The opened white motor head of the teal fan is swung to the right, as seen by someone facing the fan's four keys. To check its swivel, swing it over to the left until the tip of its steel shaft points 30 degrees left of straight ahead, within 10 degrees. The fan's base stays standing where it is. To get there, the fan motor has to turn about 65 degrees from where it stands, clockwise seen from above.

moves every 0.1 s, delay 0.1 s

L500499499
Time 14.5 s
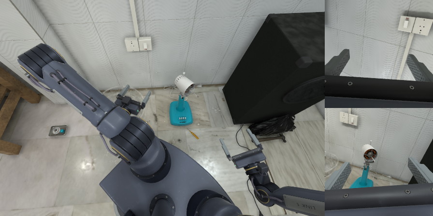C561 R582653303472507596591470529110e635581233 L473646357537507593407506537110e417576328

L502500500500501501500
R500499499 L506501502500503501500
L513503506501507503500
L521505509502512505500
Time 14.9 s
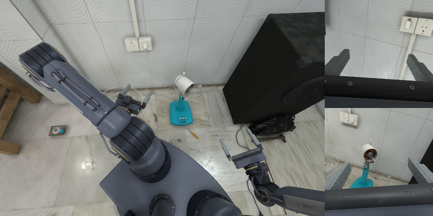C561 R582653303472507596591470529110e635581233 L476646359542508590409504542110e418575330

L529508512502517508500
L537510515502520511500
L541510517503521513500
L544511518504523514500
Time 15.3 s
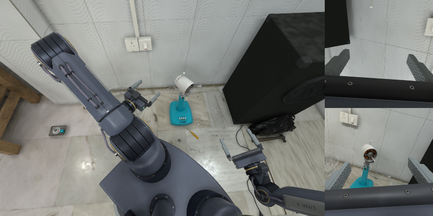C561 R583653303472507596591470529110e635581233 L492651366564513575425489566110e428571338

L544511518505522515500
L545512517504521517500
L542512516504520518500
L540512515505519519500
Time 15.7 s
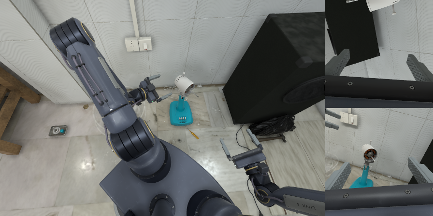C561 R582653303472507596591470529110e635581233 L511656374581527552455469584110e442565344

L539513515505517521500
L535513515505516522500
L532514515505515522500
L529514516506513523500
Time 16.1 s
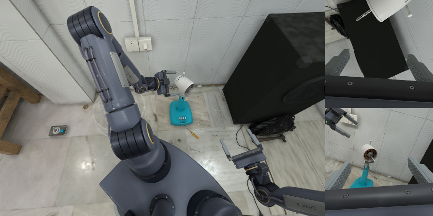C561 R582653303472507596591470529110e635581233 L528664382578553533495453588110e456560347

L526514515507511524500e528494504
L522514515507510524500
L519514514507510525500
L516513513507509525500
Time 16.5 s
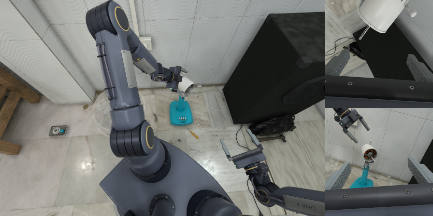C561 R582653303472507596591470529110e635581233 L537670388562573529524448582110e468558349

L513513513507507525500
L510512513508506525500
L508512511508507526500e543501500
L505510510508506526500e541504499
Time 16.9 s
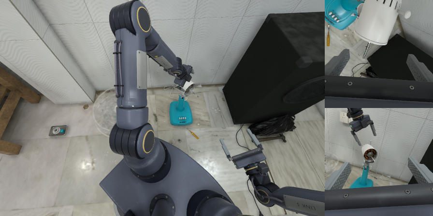C561 R582653302472507596591470529110e635581233 L542676393534589532552454572110e485559351

L501509509508504524500e538506498
L499507508508504522500
R499499500 L498506505507503519500
L498504504506502516500
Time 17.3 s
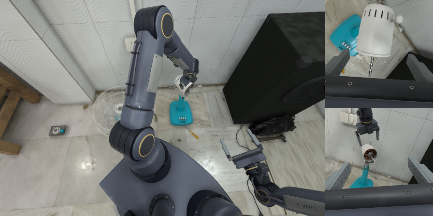C562 R578659302473507596591470528110e630587232 L539685396506591540570468563110e496568350

L498503503504501511500
L498501501502501507500
L498501500501501504500
L499500500501500501500
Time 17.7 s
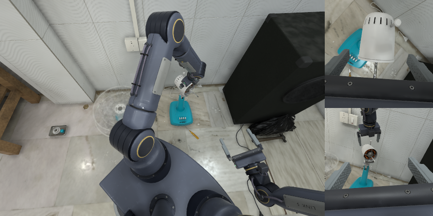C562 R578659302473507596591470528110e630587232 L538686397495590544575474561110e501570349

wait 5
L499499499
hold
hold
hold
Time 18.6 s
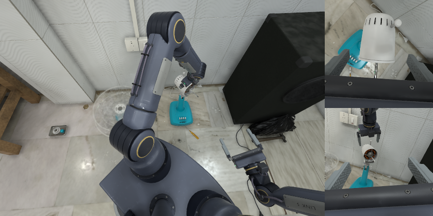C562 R578659302473507596591470528110e630587232 L538686397495590544575474561110e501569349

L500504501500501500500
L500510503
L499519507500501501500
L499527511
L499531514
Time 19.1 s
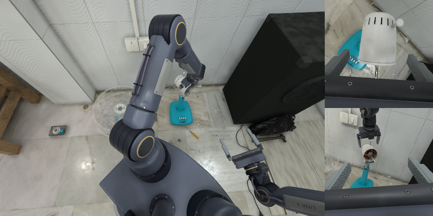C562 R578659302473507596591470528110e630587232 L538692399495590544576475560110e504576352

L498531515
L498526513
L499521511
L499514507
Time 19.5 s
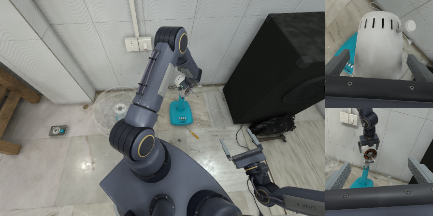C562 R578659302473507596591470528110e630587232 L537705406495590544576475560110e506587357

L500507503500500500477
L500503502
hold
hold
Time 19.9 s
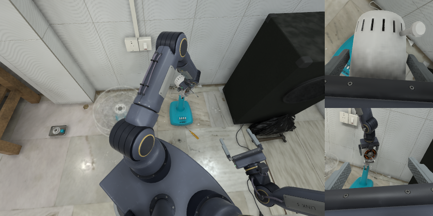C562 R578659302473507596591470528110e630587232 L537709407495590544576475560100e506590357

L500499500
hold
hold
hold
L500499500500501499500
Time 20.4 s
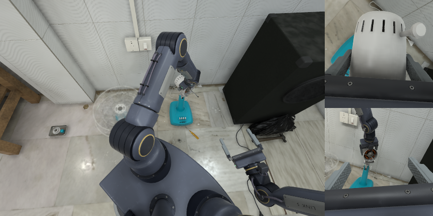C562 R578659302473507596591470528110e630587232 L537709407495590544576475560096e506590357

L500500500500502499500
L500501500501505500500
L500501500501509500500
L500501500501512500500
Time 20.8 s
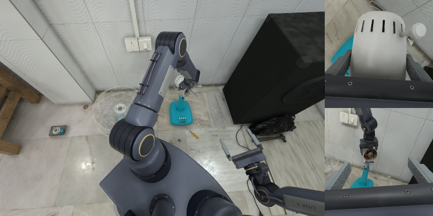C562 R578659302473507596591470528110e630587232 L537709407497590544578475557096e506589358

L500501500500515500500
L501501500500517500500
L500502500501518500500
L500501499501519500500
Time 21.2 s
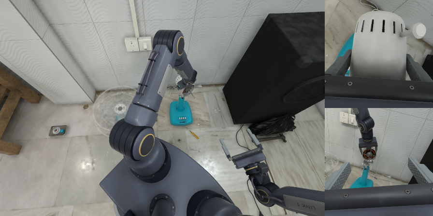C562 R578659302473507596591470528110e630587232 L537709407506590544589475539096e503588358

L500501500500518500500
L500501500500518500500
L500502500500519500500
L500502500500519500500
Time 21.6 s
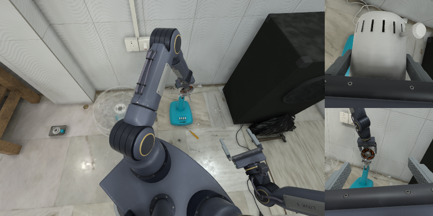C562 R578659302473507596591470528110e630587232 L538709407518590540596475515096e500587359

L500501500500518500500
L500501500500518500500
L501501500501519500500
L500501500501518500500
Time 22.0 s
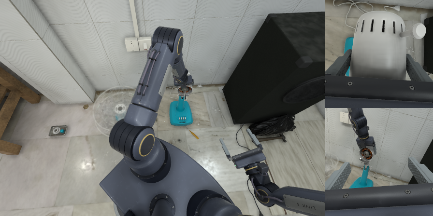C562 R578659302473507596591470528110e630587232 L538709407528590534596475489096e504586357

L500501500500518500500
L500502500500518500500
L500501500500516500500
L499501500500513500500
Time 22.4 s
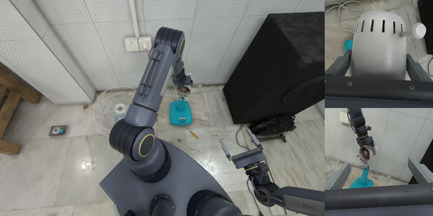C562 R578659302473507596591470528110e630587232 L538709407536590526590474465096e504587357

L499501500501509500500
L499501500501506500500
hold
hold
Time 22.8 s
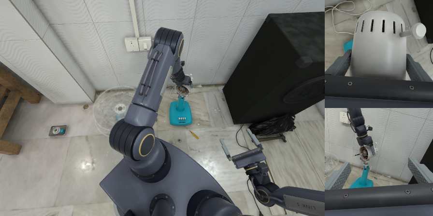C561 R582653303472507596591470529110e635581233 L541703407538590522586474456096e507581358

hold
hold
L500499500500500500514
hold
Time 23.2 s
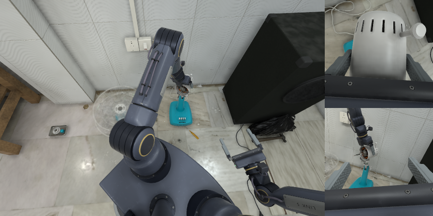C561 R582653303472507596591470529110e635581233 L541703407538590522586474455096e507581358

hold
hold
hold
hold
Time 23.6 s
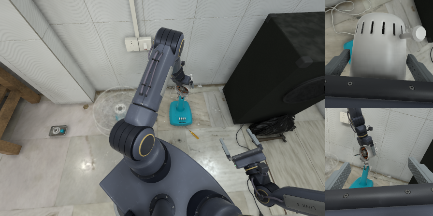C562 R578659302473507596591470528110e630587232 L538709407538590522585475455110e504587358

L499499499
L497496499
L495491498
L492484495
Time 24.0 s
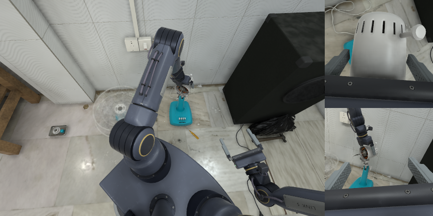C562 R578659302473507596591470528110e630587232 L538708406538590522586474455110e503586357

L489476492
L486469490
L484467488
L484466486
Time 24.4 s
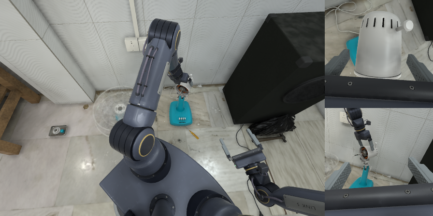C562 R578659302473507596591470528110e630587232 L532697403538590522586475455110e497573353

L484467484
L485473484
L487479485
L491487489
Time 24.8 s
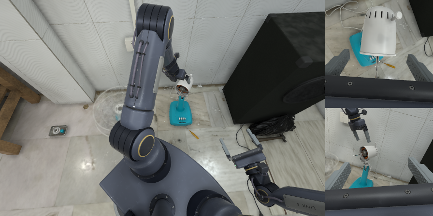C561 R582653303472507596591470529110e635581233 L529678397538590522586475455110e495556346

L495493493
L498497496
Le502500500
hold
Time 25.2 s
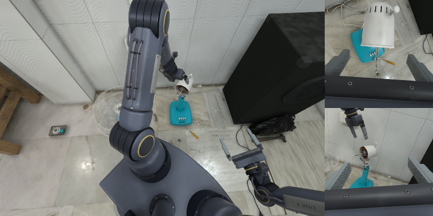C561 R582653303472507596591470529110e635581233 L527675394538590522586475455110e494553345

hold
hold
hold
hold
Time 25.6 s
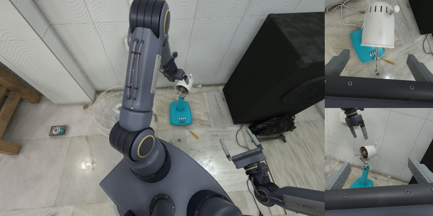C561 R582653303472507596591470529110e635581233 L527675394538590522586475455110e494554345

hold
hold
hold
hold
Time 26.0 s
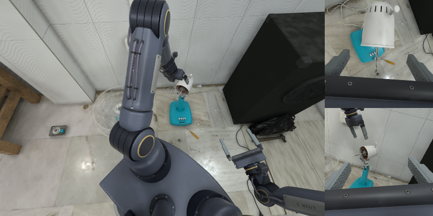C561 R582653303472507596591470529110e635581233 L527675394538590522586475455110e494554345

done
